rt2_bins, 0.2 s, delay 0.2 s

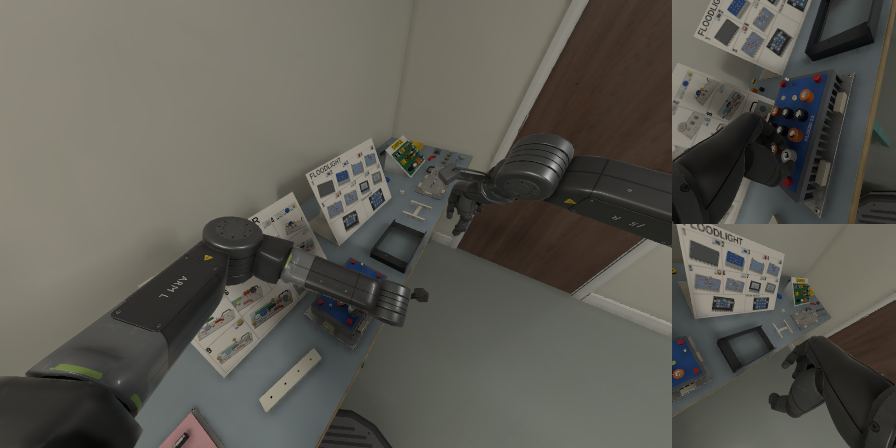R 486 -243 304, 0 0 -100, 100 -5 0, 27, tips 15 17 124, 15 76 126, 7 43 74, -10 41 66, -21 39 60. L 381 -19 69, -8 20 -98, -94 -34 0, 6, tips 15 -31 124, 15 -61 125, 7 -45 63, -10 -43 56, -22 -42 51. Base. Head 4 42. Camera 73 4 653, 74 5 -67, 7 -100 0

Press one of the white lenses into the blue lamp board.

0 129 128 127 128 128 128 181 128 128 128 128 128 128 128 128 128 128 128 128 128 128 128 129 128 134 128 128 128 255 128 128 128 128 128 128 128 128 128 128 128 128 128 128 128 128 128 128 128 128
